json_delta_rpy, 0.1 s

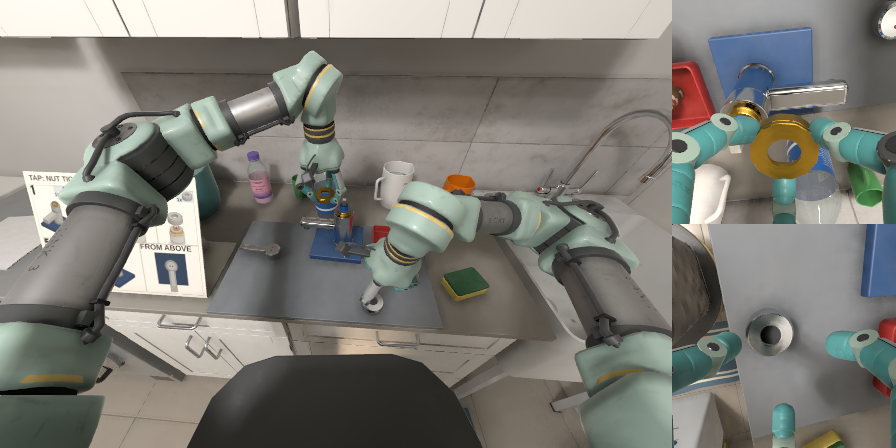R 377 -98 114, 23 8 -97, 75 -65 12, 67, tips 0 -42 146, 36 20 147, -36 20 147. L 569 17 211, 13 -3 -99, -26 96 -7, 40, tips 0 28 145, 24 -14 146, -25 -14 146. Base. Head -1 42. Camera 110 -2 528, 74 -1 -68, -2 -100 0

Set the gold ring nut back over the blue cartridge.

{"right": {"position": {"x": -1.5, "y": -0.3, "z": -2.3}, "rotation": {"roll": 0.1, "pitch": 0.2, "yaw": 0.0}}, "left": {"position": {"x": 1.8, "y": -9.0, "z": -2.5}, "rotation": {"roll": 0.2, "pitch": 1.5, "yaw": 0.0}, "grip": 0.18}}
